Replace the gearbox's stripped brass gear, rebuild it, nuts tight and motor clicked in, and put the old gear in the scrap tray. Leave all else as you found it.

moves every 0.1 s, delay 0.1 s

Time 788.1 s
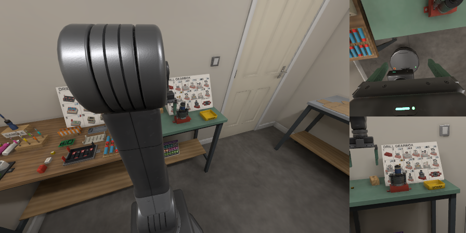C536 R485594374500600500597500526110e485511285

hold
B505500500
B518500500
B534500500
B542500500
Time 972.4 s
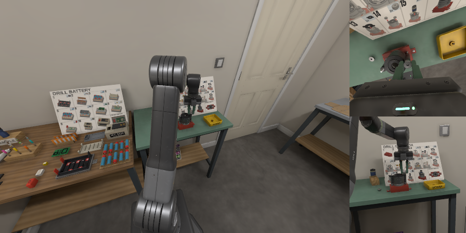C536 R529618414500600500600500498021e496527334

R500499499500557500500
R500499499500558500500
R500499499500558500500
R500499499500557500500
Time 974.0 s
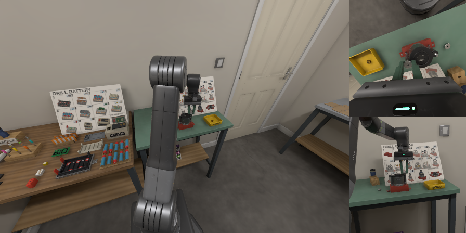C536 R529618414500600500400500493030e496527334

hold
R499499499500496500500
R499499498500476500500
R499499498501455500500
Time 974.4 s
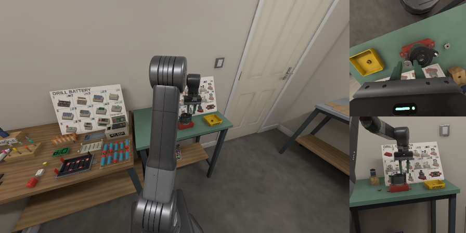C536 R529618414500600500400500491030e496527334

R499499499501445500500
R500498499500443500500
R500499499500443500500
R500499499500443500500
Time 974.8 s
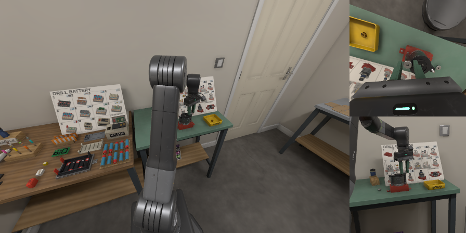C536 R529618414500600500432500427030e496527334

R499499499500442500500
R499499499500442500500
R499499499500443500500
R500499499500443500500
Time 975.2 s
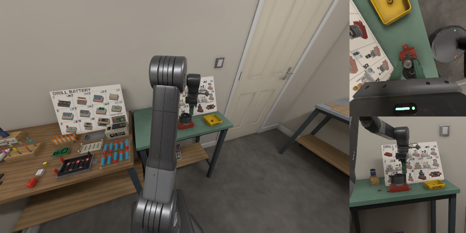C536 R529618414500600500510500401030e496527334

R500499498500443500500
R499499498500443500500
R499499498500442500500
R499499499500442500500
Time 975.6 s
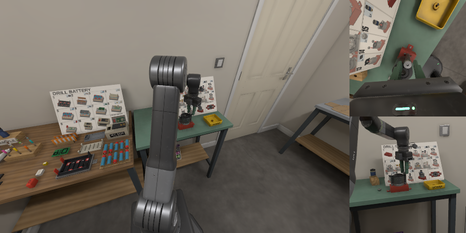C536 R529618414500600500581500441030e496527334

R500499499501443500500
R500499499501443500500
R500498498500443499500
R499499499500443499500
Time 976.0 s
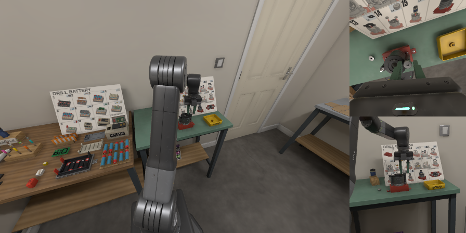C536 R529618414500600500598500522030e496527334

R499499499500442500500
R499499499500442500500
R500499499500443500500
R499499498500443500500
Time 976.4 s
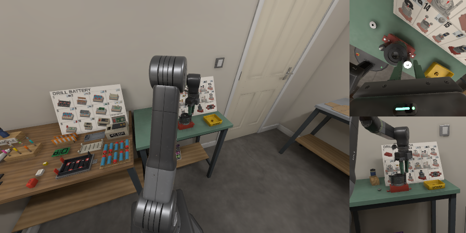C536 R529618414500600500548500588030e496527334

R499499498500443500500
R499498499501443500500
R500499499501442500500
R500499499500446500470
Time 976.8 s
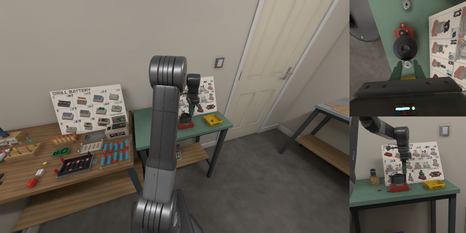C536 R528618414500600500467500594030e496527334

R500499499500466500500
hold
R499499498
R499499498500500500500
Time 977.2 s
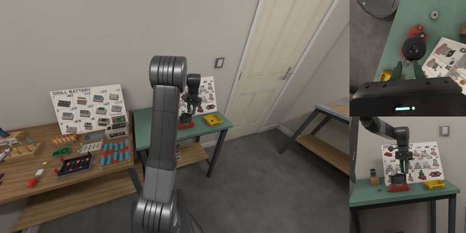C536 R529618414500600500425500566024e496527334

hold
hold
hold
R499499498500522500500
R499499498500545500500
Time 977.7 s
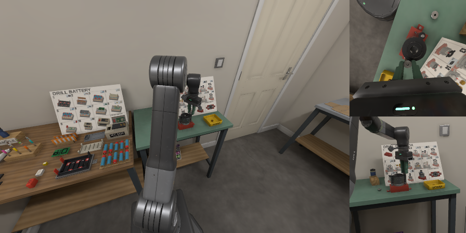C536 R529618414500600500427500568021e496527334

R499499499500554500500
R499499499500554500500
R499499499500554500500
R499499499500555500500
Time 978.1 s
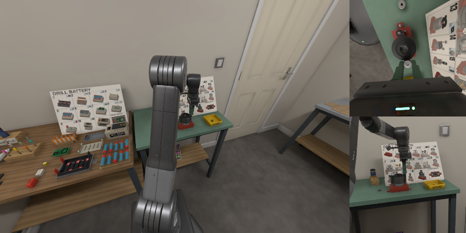C536 R529618414500600500496500600021e496527334

R499499499500555500500
R499499499500554500500
R499499499500554500500
R499499500500554500500
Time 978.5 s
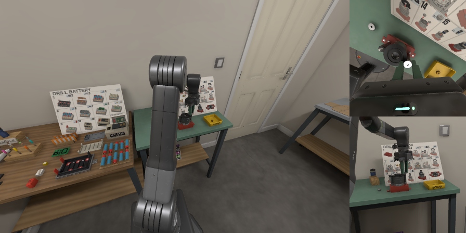C536 R529618414500600500569500572021e496526334

R499499500500555500500
R499499499500555500500
R499499499500554500500
R499499499500554500500
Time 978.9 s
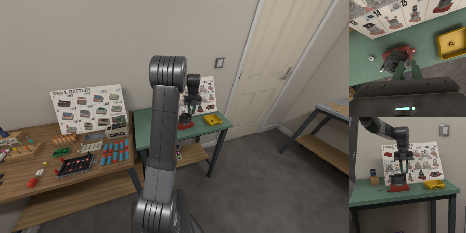C536 R529618414500600500600500500021e496527334

R499499499500555500500
R500499499500555500500
R500499499500554500500
R500499499500553500500
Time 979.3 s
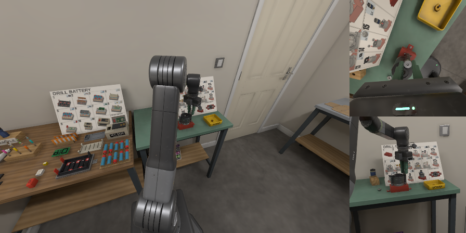C536 R529618414500600500570500429021e496527334

R500499499501549500500
R500499499501544500500
R500499499500541500500
R500499499500540500500
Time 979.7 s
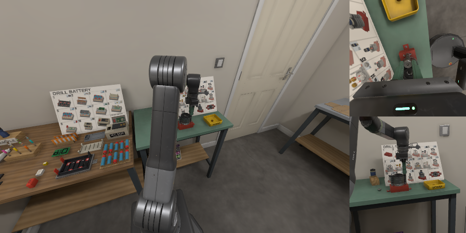C536 R529618414500600500509500400021e496527334

R500499499500540500500
R500499499500538500500
R500499500501525500500
hold
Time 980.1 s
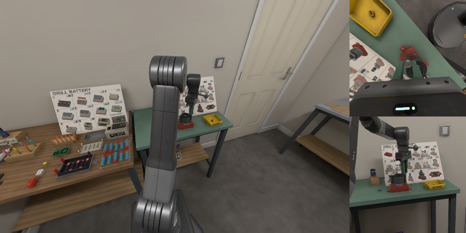C536 R529618414500600499457499410021e496527334

hold
hold
R500499500500501499512
hold
hold
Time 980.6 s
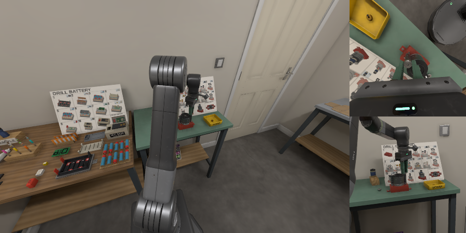C536 R529618414500600500453500412021e496527334

hold
R499499499
hold
hold
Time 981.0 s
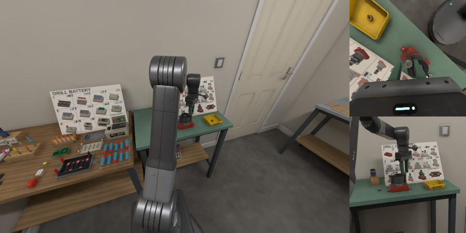C536 R529618414500600500453500412033e496527334

hold
R500492498
R499485498500498500500
R496483498500491500500
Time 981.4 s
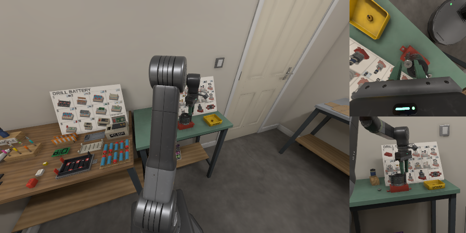C536 R529617414500600500453500412033e496526333

R491486498500480500507
R485488497500465500500
R480489496500453500500
R478491495500446500500
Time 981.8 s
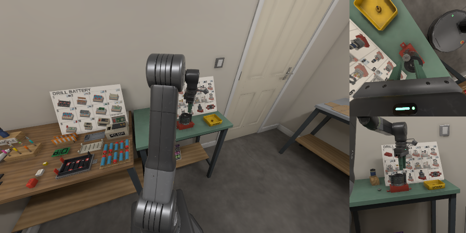C536 R525611414500600500481500402037e494525331

R477494494500444500500
R477496494500443500500
R477497495500443501500
R477500495500443501500
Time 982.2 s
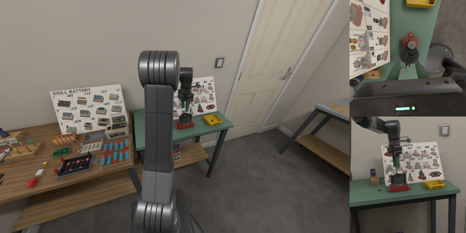C536 R516609412501600500558500419040e490522327

R477501495500443500500
R477502495500443500500
R477505495500443500500
R478508495500443500500
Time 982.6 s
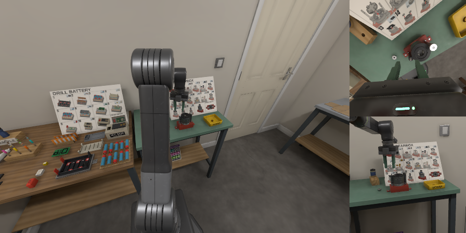C536 R506609410500600500599500489040e487521324

R478510495500444500500
R477514495500444500500
R477519495500444500500
R479527496500448500500
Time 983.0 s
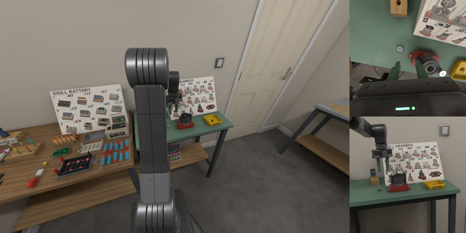C536 R497614409500600500575500566040e484521324

R483534496500455500500
R488535497500469500500
R493531498501482501500
R497523498
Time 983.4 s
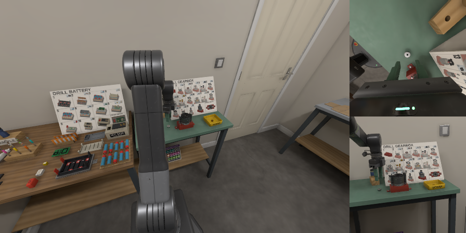C536 R489627407501600499520500598040e481523328

R500515498500498500500
R500507499
hold
hold
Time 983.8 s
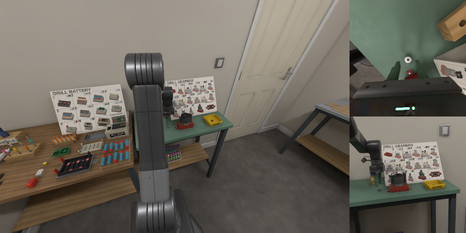C536 R489635407500600500513500599040e480525331

hold
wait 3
R500505499
R501511499
R501515499
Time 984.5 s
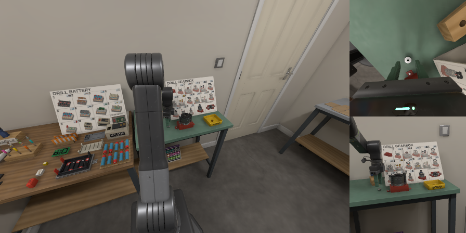C536 R488636407500600500513500599040e480525331

R500515499
R500512499
R500509499
R500504499
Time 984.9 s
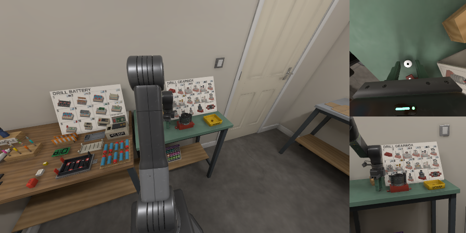C536 R489642407500600500513500599040e480527335

hold
hold
R500499499500500500460
hold
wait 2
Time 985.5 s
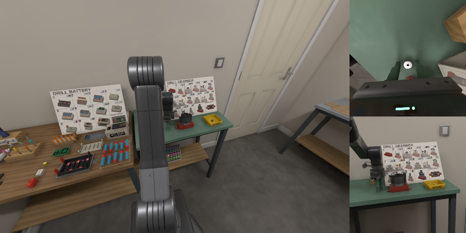C536 R489643407500600500513500599040e480527335

hold
hold
hold
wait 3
R500491499
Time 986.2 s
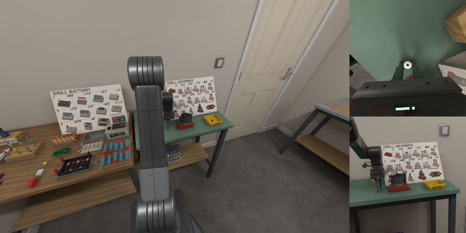C536 R489643407500600500513500599021e480527335

R501481499501498500500
R504468499501492500500
R509458499500483500500
R516451500500469500500
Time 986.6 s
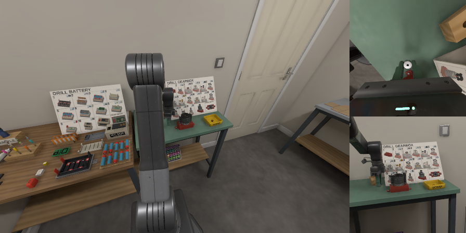C536 R490634407500600500505500600021e481525331

R523450500500457500500
R527455500500450500500
R527461500500449499500
R525470500500453499500
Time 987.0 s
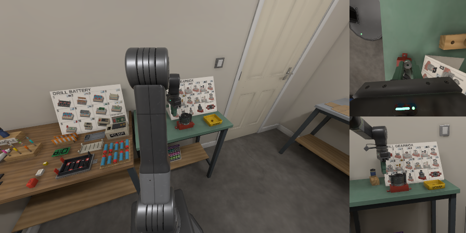C536 R500614408500600500444500583021e484521323

R522477500500458500500
R518487500500466500500
R513494500500475500500
R507502499500485500500
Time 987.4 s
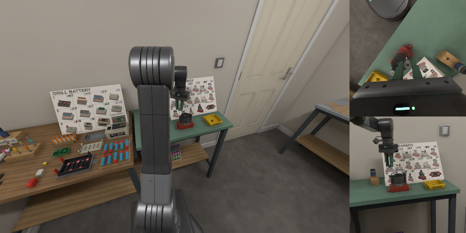C536 R508606408500600500409500540021e487520322

R502506499
R500505499500499499500
hold
hold
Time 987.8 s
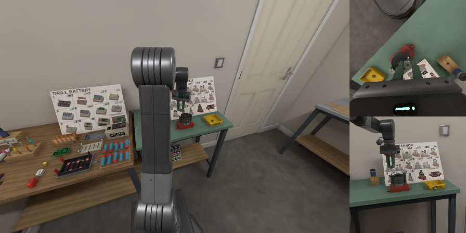C536 R510608408500600500405500532021e488520323

hold
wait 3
R499507500
R499514500
R499517500
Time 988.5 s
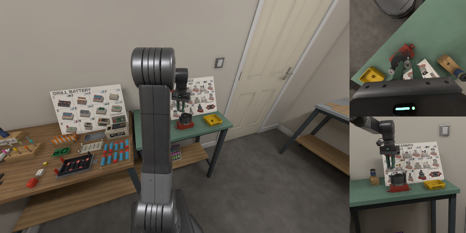C536 R510610408500600500405500532021e488521323

R499514500
R499511500
R500509499
R500507499
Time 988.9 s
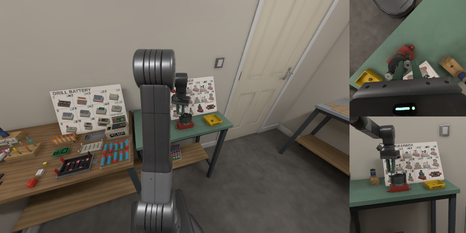C536 R509616409500600500405500532021e488522326

R500506499
hold
hold
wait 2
R500500499500524500500
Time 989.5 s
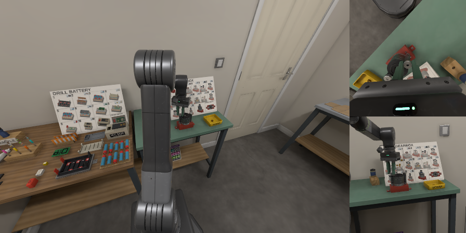C536 R510618409500600500405500532021e488522327

R500500499500549500500
R500500499500559500500
R499500499500560500500
R499500499500560500500
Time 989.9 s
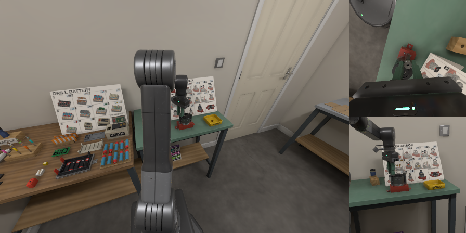C536 R510618409500600500437500578021e488522327

R499500499500560500500
R499500500500560500500
R499500500500560500500
R499500500501560500500
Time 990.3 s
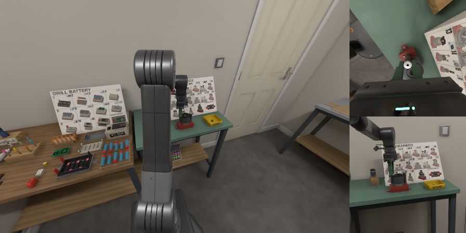C536 R510618409500600500520500598021e488522327

R499500500501560500500
R500500500500560500500
R500500500500560500500
R500500500500560500500
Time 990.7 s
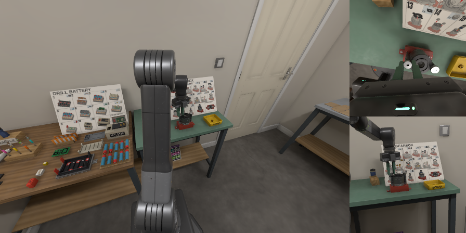C536 R510618409500600500589500546021e488522327

R500500500500560500500
R500500500500561500500
R500500500500561500500
R500500500500560500500
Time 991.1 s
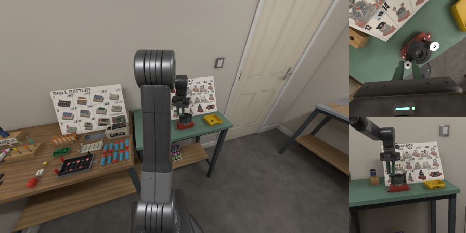C536 R510618409500600500592500460021e488522327

R500500500500560500500
R500500500500560500500
R500500500500560500500
R500500500500560500500
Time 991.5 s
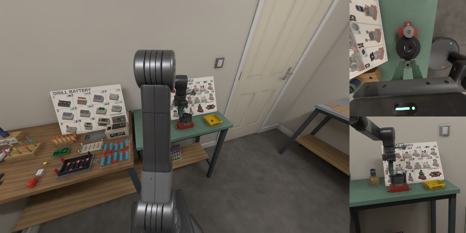C536 R509618409500600500528500404021e488522327

R500500500500560500500
R500500500500560500500
R500500499500560500500
R500500499500560500500
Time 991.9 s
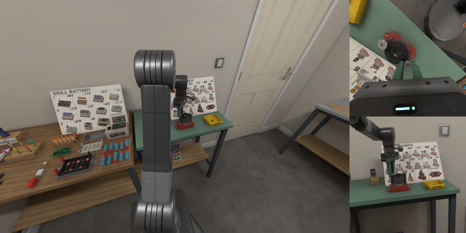C536 R509618409500600500443500418021e488522327

R500500499500556500510
R500500499500536500509
R500500499500514500500
hold
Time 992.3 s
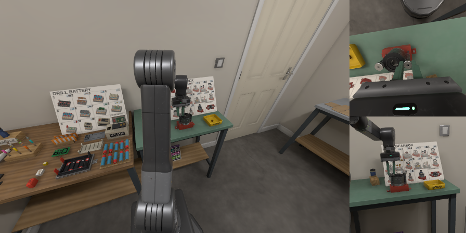C536 R509618409500600500403500478025e488522327

R500499499500496500500
R500499499500476500500
R500499499500455500500
R500499499501445500500
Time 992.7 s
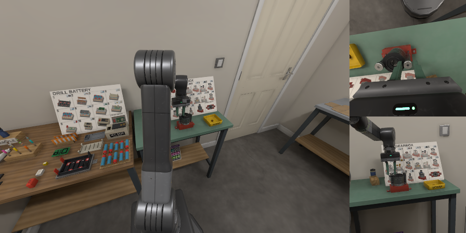C536 R510618409500600500406500467030e488522327

R499499499501443500500
R499499498500442500500
R500499499500442500500
R500499499500443500500
